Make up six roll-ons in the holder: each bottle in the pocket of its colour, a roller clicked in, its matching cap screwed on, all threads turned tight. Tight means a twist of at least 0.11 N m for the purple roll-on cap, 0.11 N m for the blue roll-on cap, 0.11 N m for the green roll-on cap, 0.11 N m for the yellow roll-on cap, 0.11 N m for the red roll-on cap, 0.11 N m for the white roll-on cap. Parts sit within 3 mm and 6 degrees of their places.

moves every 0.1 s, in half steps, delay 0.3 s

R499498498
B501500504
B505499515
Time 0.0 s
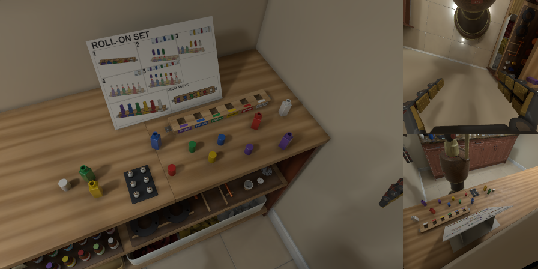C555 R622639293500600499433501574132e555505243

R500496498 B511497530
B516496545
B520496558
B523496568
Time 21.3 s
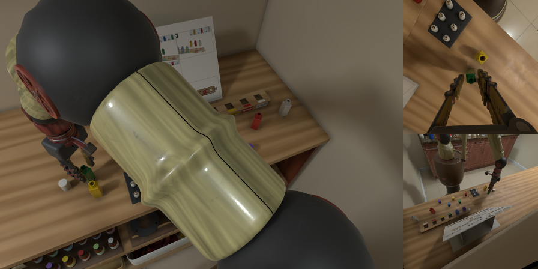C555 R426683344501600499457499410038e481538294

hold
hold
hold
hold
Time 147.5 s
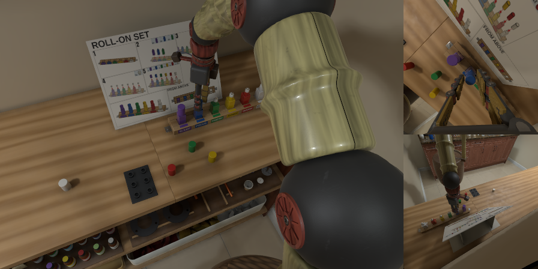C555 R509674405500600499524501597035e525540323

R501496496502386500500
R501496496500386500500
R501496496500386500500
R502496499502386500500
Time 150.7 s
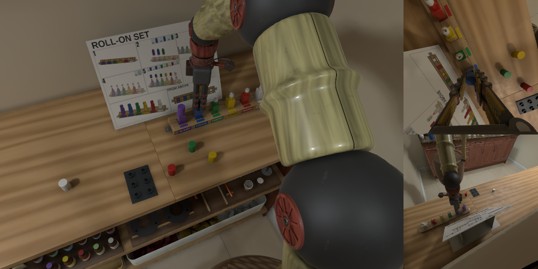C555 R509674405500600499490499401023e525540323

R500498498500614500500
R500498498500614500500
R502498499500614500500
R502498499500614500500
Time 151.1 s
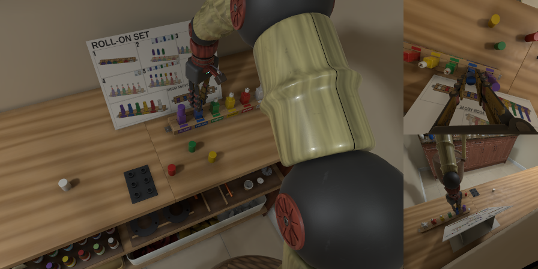C555 R509674405500600499427500432023e525540323

R502498499500614500500
R502498499500614500500
R503498497500614500500
R503498497500614500500
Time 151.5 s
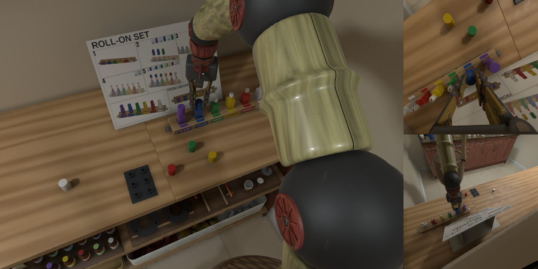C555 R509674405500600499401501516023e525540323

R501498496500616500500
R500498498500616500500
R500498498500614500500
R502498499500606500500
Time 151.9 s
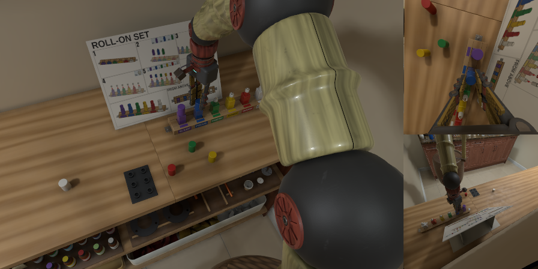C555 R509674405500600499443501582024e525540323

R503498497500590500500
R502496499502554500500
R502496499502522500500
hold
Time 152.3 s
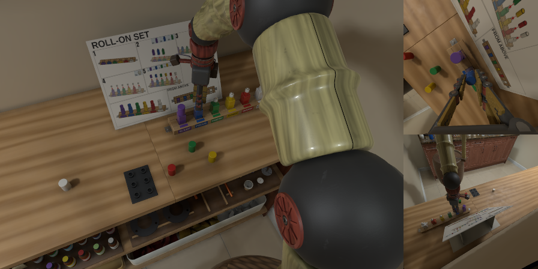C555 R509674405500600499516501599024e525540323

R502496499
R502496499500502500515
hold
hold
hold
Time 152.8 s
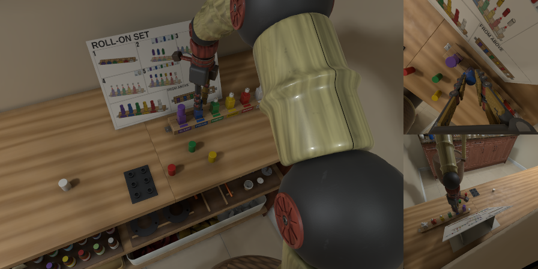C555 R509674405500600499531501595023e525540323

hold
hold
hold
hold
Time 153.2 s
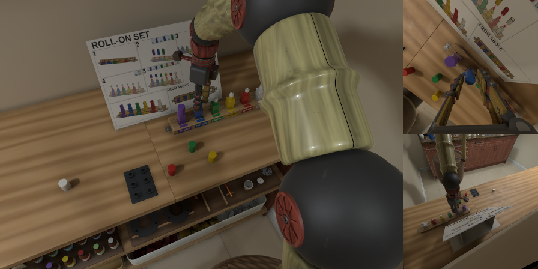C555 R509674405500600499532501595039e525540323

R501484496502496500500
R501468496502486500500
R501448490500454500500
R500440477500420500500
R496448460500402500500
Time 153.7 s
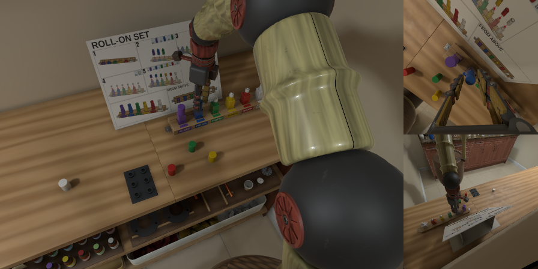C555 R509674405500600499531501595039e525539322

R494472443500398500500
R492502434500398500500
R492522434500398500500
R494536436500396500500
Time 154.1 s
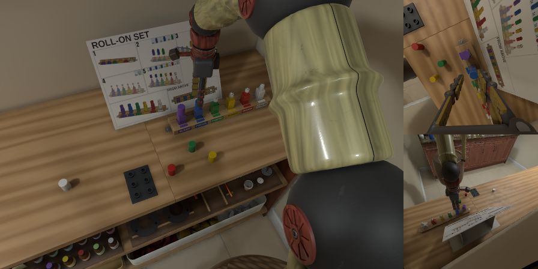C555 R508663401500600500484500599039e526532316

R495540441500396500500
R495542441500398500500
R495542441500398500500
R494542445500400500500
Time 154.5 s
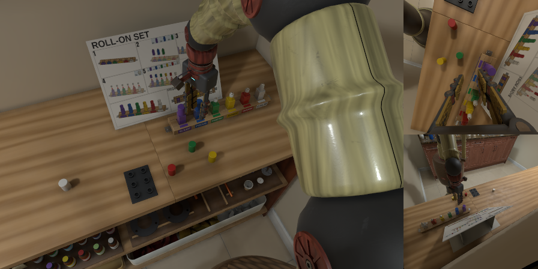C555 R507667388500600500422500562039e525528310

R496542451500406500500
R498536468500430500500
R500526485500458500500
R501510496500482500500
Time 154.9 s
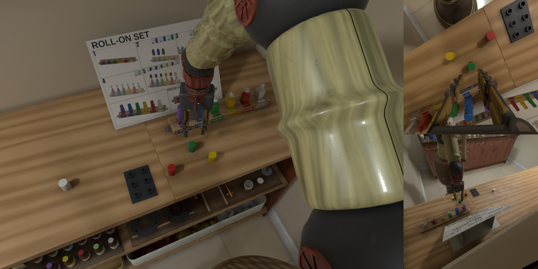C555 R505677376500600499400500494039e523529308

hold
hold
hold
R500512498
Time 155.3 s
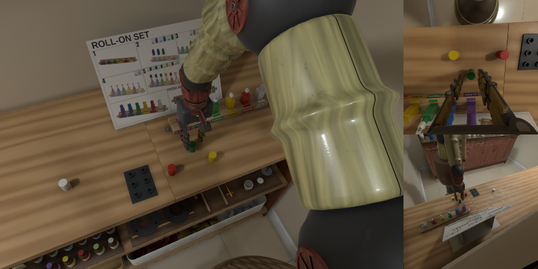C555 R505683373501600499409500459039e522531309

R498526500
R498534500
R500528498502500500476
R503518495
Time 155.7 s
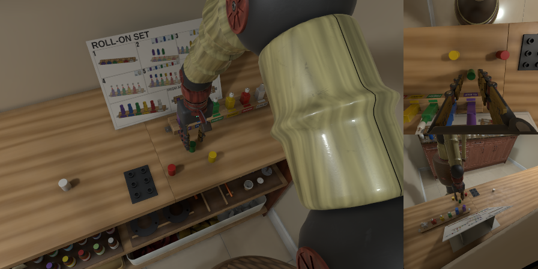C555 R505683373500600499409500459039e522532310

R503504497
hold
hold
hold
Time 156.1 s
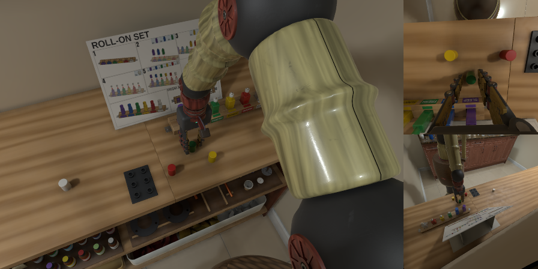C555 R504690373500600499409500459039e521536313

R500498498
hold
hold
R500484498500492500500
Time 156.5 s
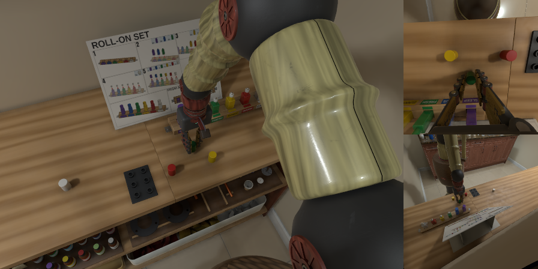C555 R504690373500600500409500459024e521536313

R502468499500478500500
R505442505500450502500
R509426513500422502500
R516418527500404500500
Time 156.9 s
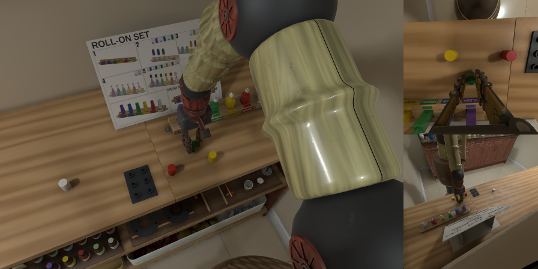C555 R504690373500600499410500457024e521535312

R524422541500398498500
R531432557500396500500
R534444567500396500500
R539458572500396500500
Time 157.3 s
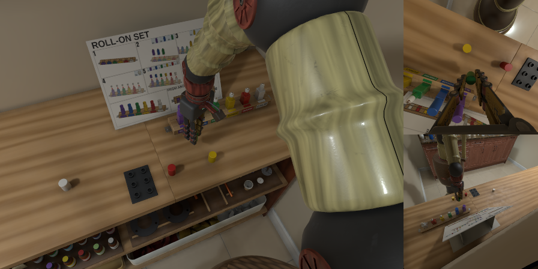C555 R506677376500600500441499420024e524528308

R540466576502396499500
R542472577502394500500
R540476576502396500500
R538486570504406501500
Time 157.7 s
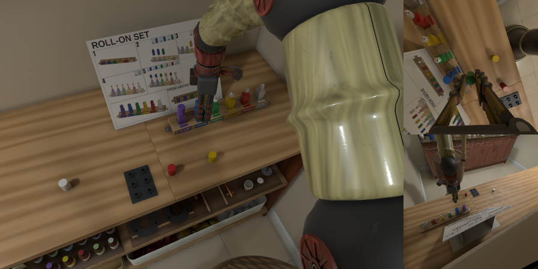C555 R513665390500600498511498401024e528528311

R532496560504420501500
R522508537502442500500
R511512515502464499500
R502510500
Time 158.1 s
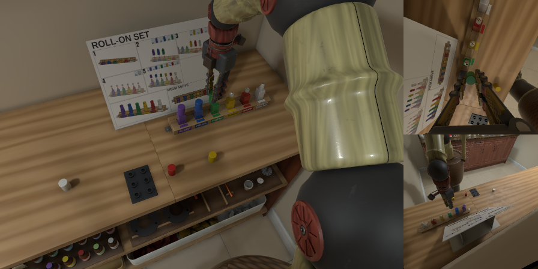C555 R520661404500600498569499427024e532533319

R499500496502496500500
hold
R503496497
hold
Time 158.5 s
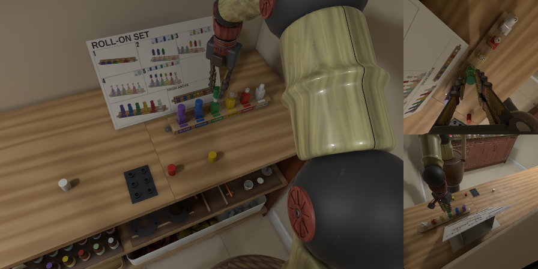C555 R524664411500600499590499457024e533537322

hold
R500506498
R502516499
R502524499
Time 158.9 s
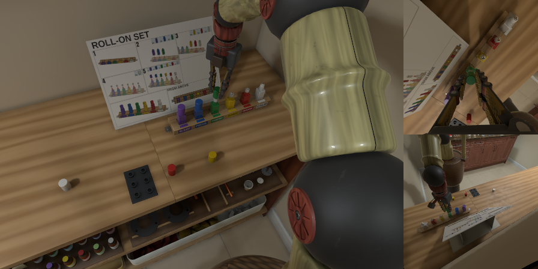C555 R524664411500600499590500457024e533537322

R502526500
R500524498
R501520496
R501514496
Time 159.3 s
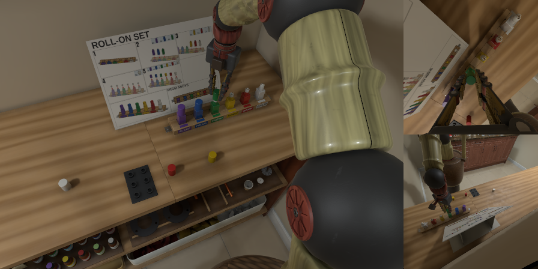C555 R524667411500600499590500457024e533539324

R501510496
hold
hold
R503504497500534500500
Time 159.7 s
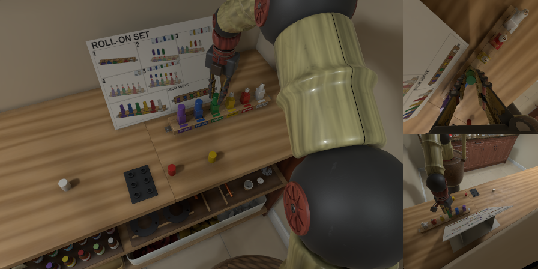C555 R524672411500600499590500457024e533541325

R503504497500570500500
R501504496500596500500
R501504496500608500500
R501504496500614500500
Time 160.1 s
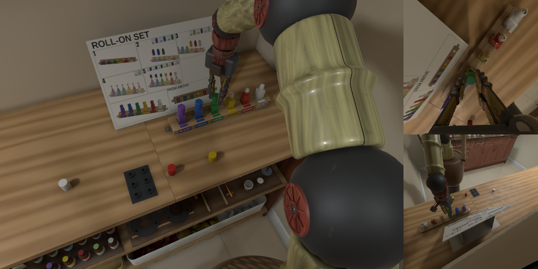C555 R524672411500600499590500456024e533542326

R503504497500614500500
R503504497500614500500
R501504496500616500500
R501504496500616500500
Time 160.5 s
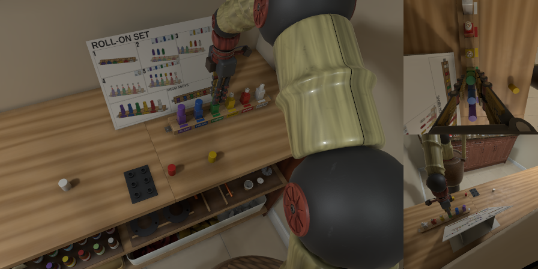C555 R524672411500600499531499405024e533542326

R501504496500616500500
R502504499500616500500
R502504499500616500500
R503504497500614500500
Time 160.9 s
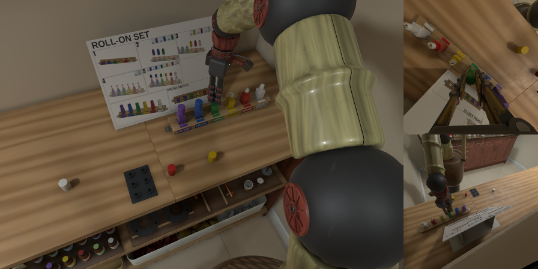C555 R524672411500600499452499412024e533542326

R503504497502614500500
R503504497500616500500
R503504497500616500500
R503504497500616498500
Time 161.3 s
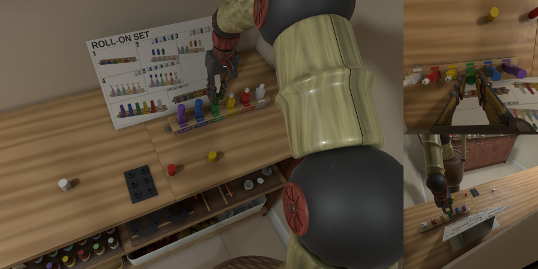C555 R524672411500600499403500474024e533542326

R503504497500616498500
R503504497500616500500
R503504497500614500500
R503504497500614500500
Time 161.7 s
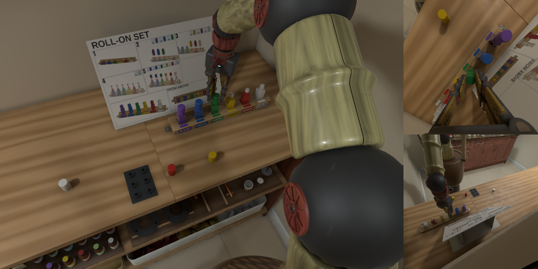C555 R524672411500600499415500553024e533542326

R503504497500614498511
R503504497500604498500
R503504497500588500500
R503502497500554500500
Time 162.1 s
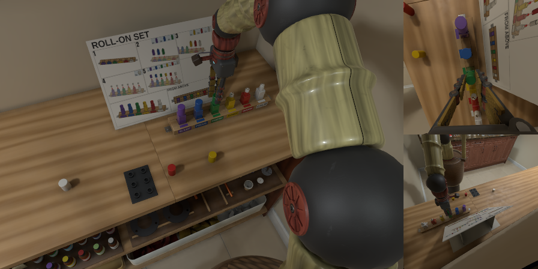C555 R524672411499600499480501598024e533542326

R503502497500516500500
R501494496502470499500
R501494494502434500500
R501494496502408500500
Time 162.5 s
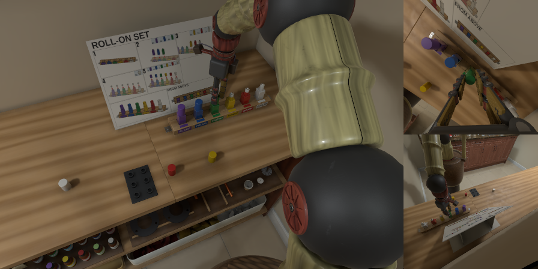C555 R524674411500600499539501592030e533542326

R502496499500394500500
R500496498500386500500
R500496498500386500500
R501496496502386500500
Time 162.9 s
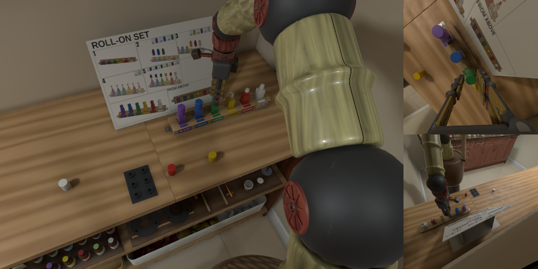C555 R524673411500600499501501600035e533542326

R501496496502386500500
R501496496502386500500
R502496499500386500500
R502496499500386500500
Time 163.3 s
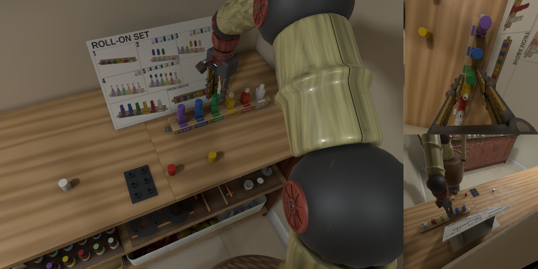C555 R524673411500600499428501569035e533542326

R500496498500386500500
R501496496502386500500
R501496496502386500500
R503496497502388500500
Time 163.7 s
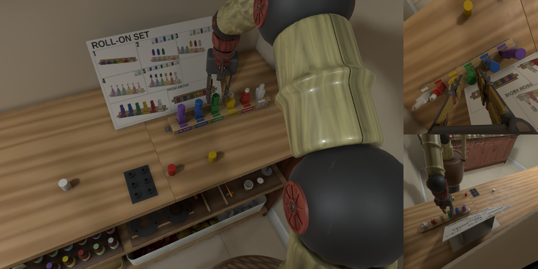C555 R524673411500600499400500495035e533542326

R501496496500388500500
R500496498500386500500
R500496498502386500500
R500496498502386500500
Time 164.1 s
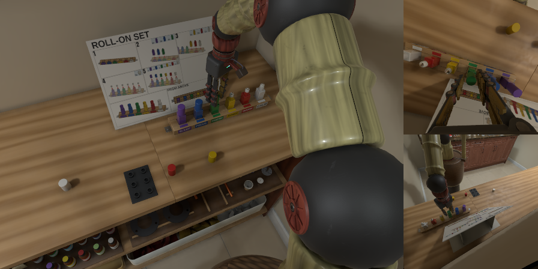C555 R524673411500600499435499424035e533542326

R501496496502386500500
R501496496502386500500
R503496497502388500479
R503496497500398500500
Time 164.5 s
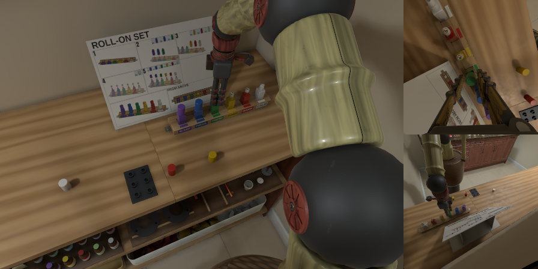C555 R524673411500600499511499401035e533542326

R500496498500414500500
R500496498500448500500
R501496496502480500500
hold
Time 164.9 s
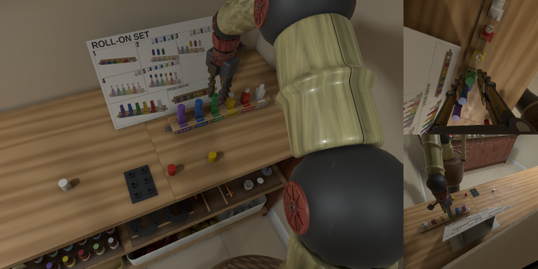C555 R524673411500600499578499437035e533542326

hold
hold
R500496498498534500500
R500496498498570500500
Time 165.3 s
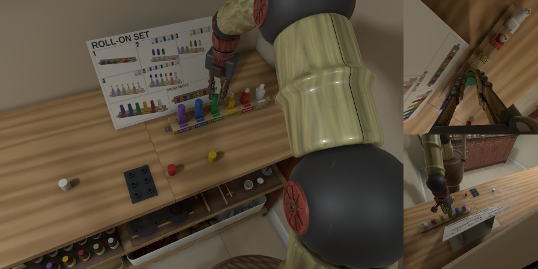C555 R524673411500600500590500457024e533541326

R501496496498596500500
R503496497500606500500
R503496497500612500500
R501496496500614500500
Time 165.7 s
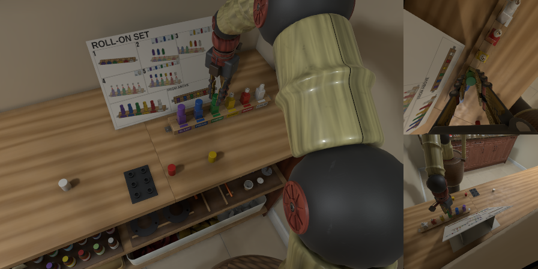C555 R524673412500600499578499437024e533542326

R500496498498614500500
R500496498498614500500
R500496498498614500500
R501498496500614500500
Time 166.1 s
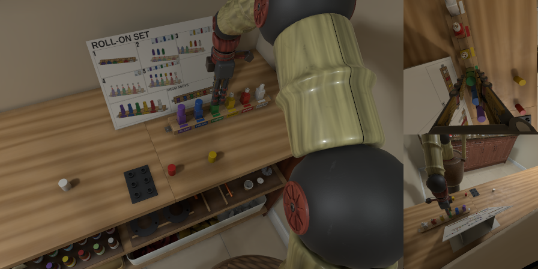C555 R524673411500600499511500401024e533542326

R503498497500614500500
R502496499500614500500
R502496499500614500500
R500498498500614498500
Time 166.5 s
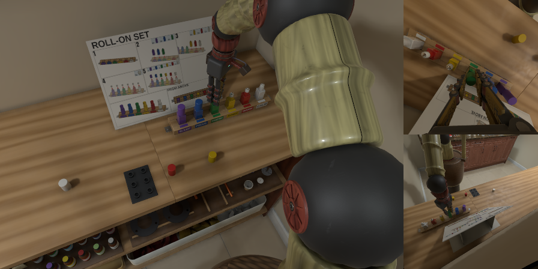C555 R524673411500600499435499424024e533542326

R500498498500614498500
R502498499500614500500
R502498499500614500500
R502498499500614500500
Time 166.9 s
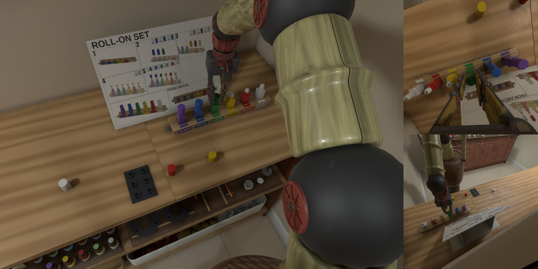C555 R524674411500600499400500495024e533542326

R502498499500614498500
R503498497502614499500
R503498497502614499500
R503498497500612498511
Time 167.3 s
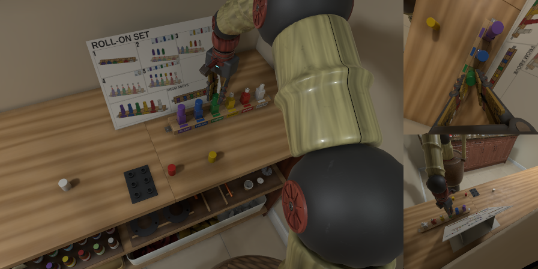C555 R524674411500600498428501569023e533542326

R502498499500602500500
R502498499500586500500
R502498499502552499500
R501498496502516499500
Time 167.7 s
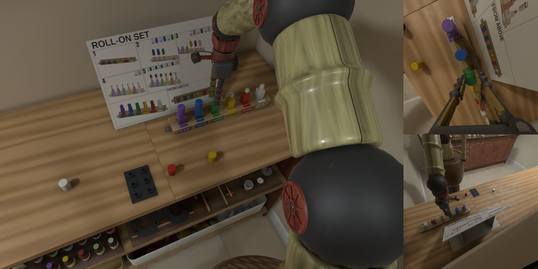C555 R524674411500600499501501600023e533542326

R499496496500470498500
R499494496500432500500
R500494498502406500500
R503496497502392500500
